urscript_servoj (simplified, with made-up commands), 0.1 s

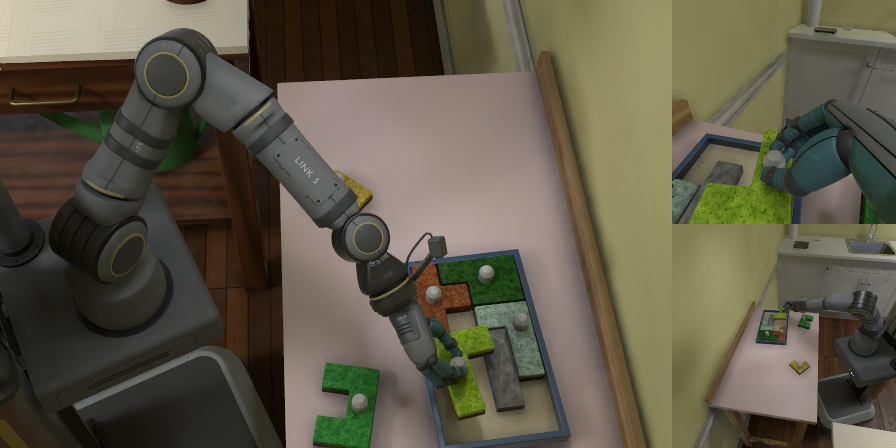R joints -28 38 -70 118 -33 11 139, 422 -348 104, 57 -35 -75, -49 -87 3, 15, tips 12 25 104, 19 52 106, 4 52 106. Torso joints 516. Base. Camera 64 -725 1215, 24 49 -84, 89 -45 -1
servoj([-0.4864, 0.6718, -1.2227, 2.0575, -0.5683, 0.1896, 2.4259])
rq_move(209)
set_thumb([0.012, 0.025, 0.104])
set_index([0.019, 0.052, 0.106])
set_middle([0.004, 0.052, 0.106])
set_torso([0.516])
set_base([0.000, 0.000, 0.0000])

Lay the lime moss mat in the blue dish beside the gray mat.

servoj([-0.4294, 0.7724, -1.1764, 2.0329, -0.5224, 0.2031, 2.4966])
rq_move(254)
set_thumb([0.014, 0.039, 0.099])
set_index([0.017, 0.042, 0.102])
set_middle([0.004, 0.045, 0.103])
